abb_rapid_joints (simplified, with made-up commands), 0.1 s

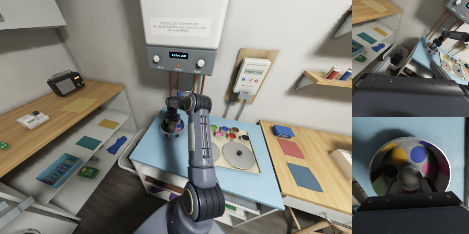R joints 28 46 3 66 -23 62 53, 539 -464 827, 0 0 -100, -93 -37 0, 43. L joints 16 -9 -13 121 55 60 91, 396 231 1088, 58 -70 -41, -61 -71 35, 110. Torso joints 467. Base. Head -41 41. Camera 36 -56 1488, 56 -50 -66, -66 -75 0
T_ROB_R: MoveAbsJ [27.9,45.8,3.1,65.7,-23.1,61.5,52.5], v10, fine, tool0;
T_ROB_R: g_MoveTo 43.3;
T_ROB_L: MoveAbsJ [15.8,-9.3,-12.7,121.1,54.5,60.5,90.9], v10, fine, tool0;
T_ROB_L: g_MoveTo 110.0;
Set_torso [466.8];
Set_base [0.0,0.0,0.0];
Set_head [-41.3,41.3];

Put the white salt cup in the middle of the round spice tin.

T_ROB_R: MoveAbsJ [27.9,46.1,3.1,65.7,-23.1,61.1,52.6], v30, fine, tool0;
T_ROB_R: g_MoveTo 47.9;
Set_base [-0.1,0.0,0.0];
Set_head [-41.2,41.3];
